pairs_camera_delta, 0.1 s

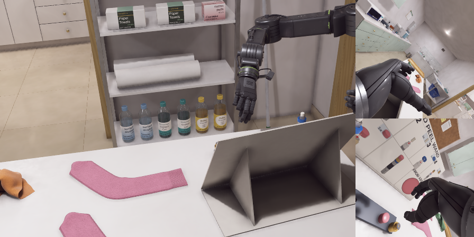R 198 -6 1282, -27 91 30, 1 31 -95, 40, tips 12 13 104, 20 65 105, 6 65 106, -8 34 55, -18 33 50. L 405 -72 931, -73 -31 61, 68 -45 58, 81, tips 13 10 103, 18 -89 104, 3 -89 105, -11 -90 102, -24 -88 86. Camera 1613, -6 -86 -50

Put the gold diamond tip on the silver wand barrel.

R: position x=-51 y=+35 z=+25 rotation rx=-2.6 ry=-1.1 rz=+4.2 grip=+1 thumb thumb_x=+0 thumb_y=-1 thumb_z=+0 index index_x=+0 index_y=+0 index_z=+0 ring ring_x=+0 ring_y=+0 ring_z=-1 little little_x=+0 little_y=+0 little_z=+0 | L: rotation rx=+0.0 ry=+0.0 rz=+0.1
